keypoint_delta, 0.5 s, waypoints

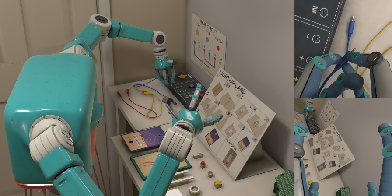R 123 727 1199, 30 11 95, 94 12 -31, 126, tips 0 -73 123, 72 0 123, 0 72 123, -72 0 123. L 77 1075 2032, 21 96 -19, -10 -17 -98, 0, tips 0 18 123, 12 0 124, 0 17 79, -8 0 123. Base. Camera 1159, -1 50 87, 100 2 0

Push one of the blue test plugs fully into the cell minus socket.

R500500500 L491491526524502567528489567t500500500i487500494m500500500r512500494
